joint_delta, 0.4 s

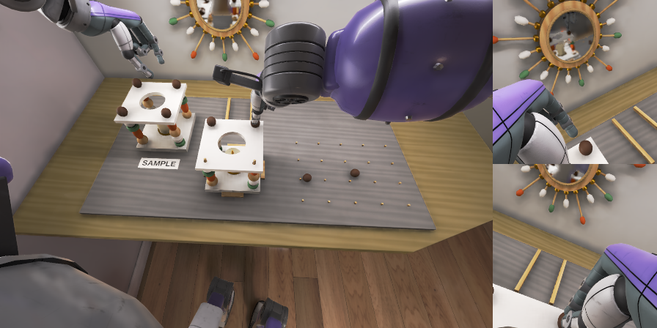R joints 119 14 -101 112 -128 72 -79, 454 113 168, -3 18 -98, 98 18 1, 0, tips 15 38 125, 18 49 125, 7 44 67, -10 41 59. L joints 72 94 -46 114 89 -49 38, 466 363 229, 5 -34 -94, -99 -14 0, 24, tips 15 -20 124, 15 -74 126, 7 -44 74, -10 -40 66. Torso joints 444. Base. Head 20 59. Camera 142 22 493, 49 18 -86, 34 -94 0

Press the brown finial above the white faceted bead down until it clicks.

R510500507503517510495500t500504498i499502500m500500501r500501500 L500495505519479494530495t500496500i500505499m500500500r500500499 B500500500 E500499
